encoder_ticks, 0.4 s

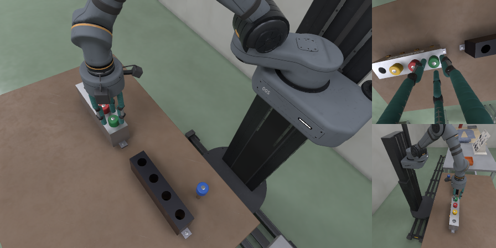R joints 45 -18 45 106 -9 34 -66, 501 -285 120, 0 0 -100, -51 86 0, 44. Torso joints 846. Base. Camera 646 152 726, -43 -39 -82, -78 61 12
2564,1845,2559,3250,1946,2436,1292,44,846,0,0,2048

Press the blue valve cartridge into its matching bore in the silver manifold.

2528,1808,2431,3388,1949,2427,1367,52,846,0,0,2048
